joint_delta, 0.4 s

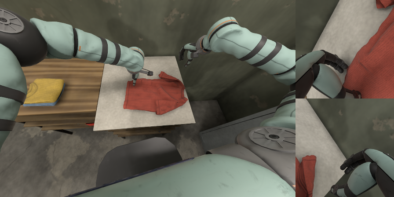R joints 45 83 -26 123 89 -84 70, 495 -305 143, 0 0 -100, 100 10 0, 36, tips 13 15 104, 18 63 105, 4 64 105. L joints 115 17 -113 80 102 -64 94, 523 -49 22, -20 21 -96, -95 20 24, 53, tips 13 -7 104, 18 -72 105, 3 -72 105. Torso joints 204. Base. Head -14 52. Camera 153 -20 486, 45 -15 -88, -24 -97 4

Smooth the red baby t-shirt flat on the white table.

R500500500500500500500501t500500500i499500500m500500500 L486498507462508498463501t500499500m500500500 B500500500 E500500
